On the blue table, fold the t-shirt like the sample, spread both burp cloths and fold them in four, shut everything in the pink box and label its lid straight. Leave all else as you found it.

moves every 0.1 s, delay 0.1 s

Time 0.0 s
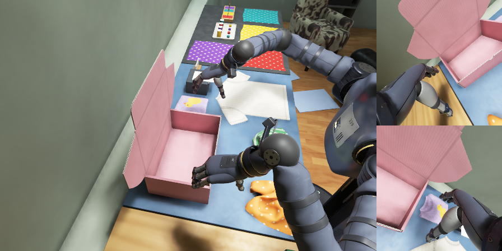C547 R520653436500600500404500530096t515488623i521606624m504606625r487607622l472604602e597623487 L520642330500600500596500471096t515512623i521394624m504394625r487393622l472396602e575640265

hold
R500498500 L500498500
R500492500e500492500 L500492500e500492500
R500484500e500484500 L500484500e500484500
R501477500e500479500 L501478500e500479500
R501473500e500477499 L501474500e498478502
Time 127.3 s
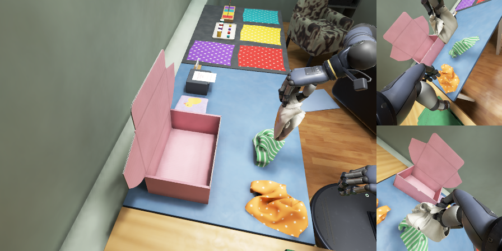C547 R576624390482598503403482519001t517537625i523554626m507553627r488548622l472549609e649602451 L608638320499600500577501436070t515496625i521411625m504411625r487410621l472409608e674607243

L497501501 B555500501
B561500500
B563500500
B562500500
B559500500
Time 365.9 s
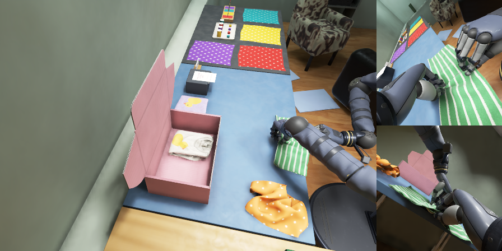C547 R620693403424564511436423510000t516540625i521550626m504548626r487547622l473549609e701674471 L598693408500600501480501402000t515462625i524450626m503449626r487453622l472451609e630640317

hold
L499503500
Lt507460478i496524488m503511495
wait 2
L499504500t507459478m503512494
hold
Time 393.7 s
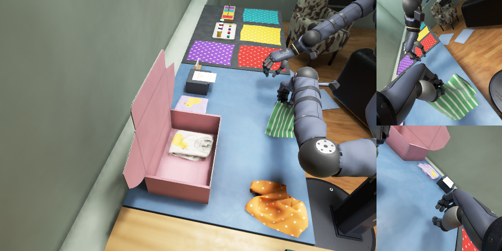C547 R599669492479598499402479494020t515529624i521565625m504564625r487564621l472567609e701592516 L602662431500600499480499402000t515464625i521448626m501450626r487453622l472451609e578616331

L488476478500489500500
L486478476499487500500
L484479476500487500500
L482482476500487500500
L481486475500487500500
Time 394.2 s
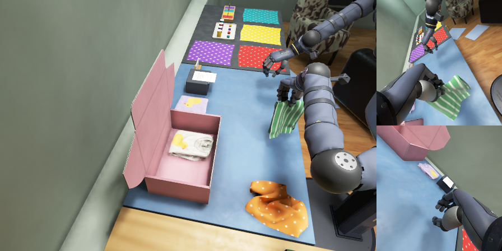C547 R599669492479598499402479494020t515529624i521565625m504564625r487564621l472567609e701592516 L596649419500600500500500400000t514464625i522448626m501450626r487453622l472451609e578608316

L481490475500487500500
L481492475500486500500e507491475
L479493475500485500500
L478494475500485500500
L477495475500485501500
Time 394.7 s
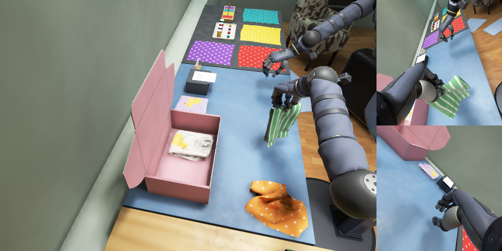C547 R599669492479598499402479494020t515529624i521565625m504564625r487564621l472567609e701592516 L585644405500600501526501404000t514464625i522448626m502450626r487452622l472451609e581605302

L476495475500485501500
L475495476501485500500
L475496476501485500500
L475498476500485501500
L475498476500485501500
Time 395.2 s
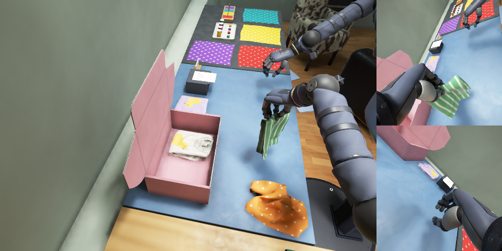C547 R599669492479598499402479494020t515529624i521565625m504564625r487564621l472567609e701592516 L572641392499600502552502415000t514464625i522448626m502450626r487452622l472451609e586604290

L476499476500485500500e509496484
L476499477501485501500
L476499478501485501500
L477501478500485501500
L477501478500484501500
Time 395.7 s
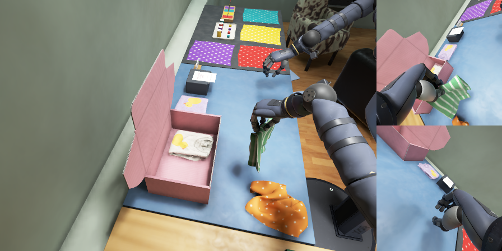C547 R599669492479598499402479494020t515529624i521565625m504564625r487564621l472567609e701592516 L558640379497600503574504433000t513464625i522448626m502450626r487452622l472451609e591604282

L476501479500484501500
L476500479500485502500
L477500479500485502500
L477501480500485501500t507459478
L476502480501485501500
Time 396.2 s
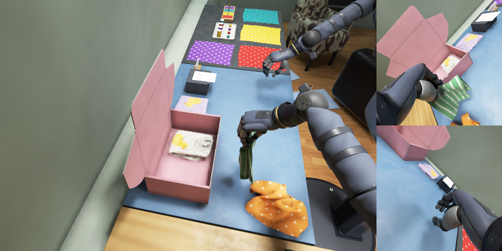C547 R599669492479598499402479494020t515529624i521565625m504564625r487564621l472567609e701592516 L545641367494600502590506457000t513464625i521448626m502450626r487452622l472451609e594604278

L476502480501485502500
L478502482500486502500e500498500
L487501489500491501500
hold
L500500500
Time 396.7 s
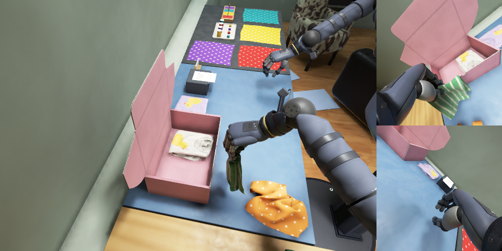C547 R599669492479598499402479494020t515529624i521565625m504564625r487564621l472567609e701592516 L534642358492600502598508480000t513464625i522448626m501450626r487452622l472451609e594604277

hold
hold
hold
hold
hold
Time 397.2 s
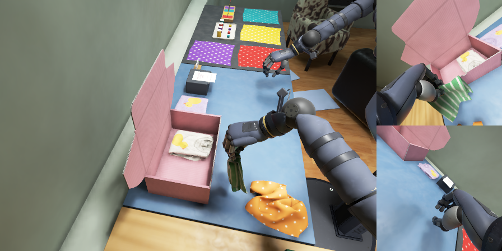C547 R599669492479598499402479494020t515529624i521565625m504564625r487564621l472567609e701592516 L534642358492600502598509481000t513464625i522448626m501450626r487452622l472451609e594604278

hold
hold
hold
hold
hold
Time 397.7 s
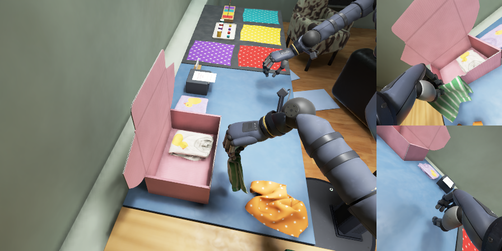C547 R599669492479598499402479494020t515529624i521565625m504564625r487564621l472567609e701592516 L534642358492600502598509481000t513464625i522448626m501450626r487452622l472451609e594604278

hold
hold
hold
hold
hold
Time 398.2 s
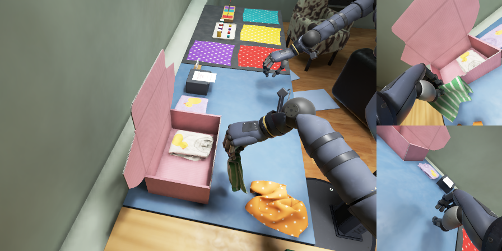C547 R599669492479598499402479494020t515529624i521565625m504564625r487564621l472567609e701592516 L534642358492600502598509481000t513464625i522448626m501450626r487452622l472451609e594604278

hold
hold
L491503502500500501500
L482507504500500502500
L478510505500500502500
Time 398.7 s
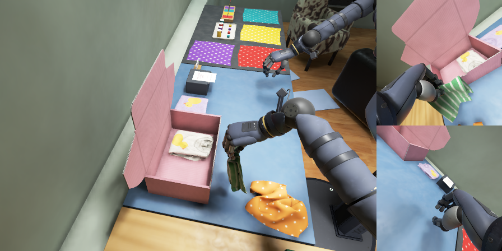C547 R599669492479598499402479494020t515529624i521565625m504564625r487564621l472567609e701592516 L533642358491600502598509481000t513464625i522448626m501450626r487452622l472451609e593605278

L478510504500500502500
L479510504500500502500
L480510504501500503500
L481511504501500503500
L481512503500500503500
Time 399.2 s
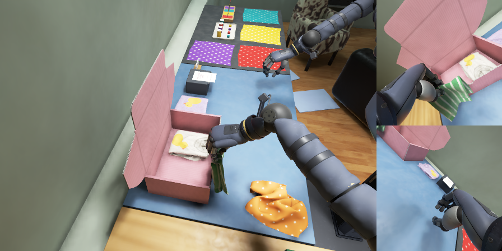C547 R599669492479598499402479494020t515529624i521565625m504564625r487564621l472567609e701592516 L521648360488599502597513480000t513464625i522448626m501450626r487452622l472451609e590608283

L482513503500500503500e496504507
L482514504501500503500e495504509
L483514503501499503500
L483516503501499503500
L483516503501500503500
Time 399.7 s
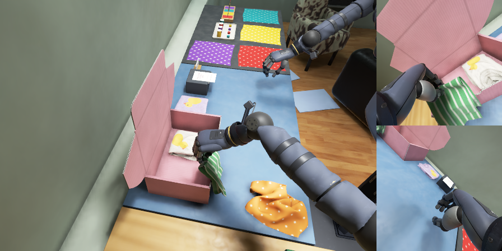C547 R599669492479598499402479494020t515529624i521565625m504564625r487564621l472567609e701592516 L511655362483598503597518481000t513464625i522448626m501450626r487452622l472451609e587611288

L483516503501500503500
L484516504500500504500
L485517503500500504500
L485517503501500504500
L485517503501500504500
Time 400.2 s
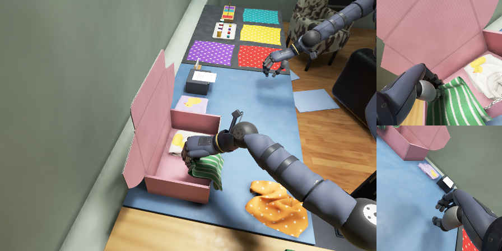C547 R599669492479598499402479494020t515529624i521565625m504564625r487564621l472567609e701592516 L501664364477597504595523481000t513464625i522448626m501450626r487452622l472451609e585617293

L485518503501500505500
L485518503501500505500
L486518503501500504500
L485517503501500504500e498510512
L485517503501500505500e497508513
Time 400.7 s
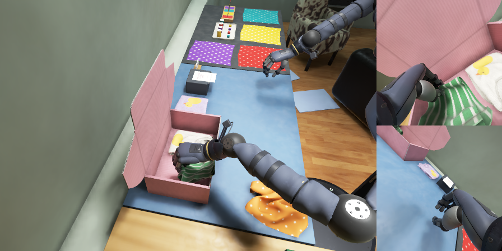C547 R599669492479598499402479494020t515529624i521565625m504564625r487564621l472567609e701592516 L493674366470595505593530481000t513464625i522448626m501450626r487452622l472451609e584623299

L485517503501499505500e499511513
L486518503501500504500
L486518502501500504500
L486518502501500504500
L487517503501500503500
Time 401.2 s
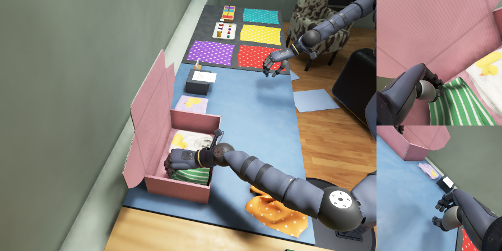C547 R599669492479598499402479494020t515529624i521565625m504564625r487564621l472567609e701592516 L484683367463593507591538481000t513464625i522448626m501450626r487452622l472451609e583630307

L492511502
hold
hold
L501499499500499501500
hold
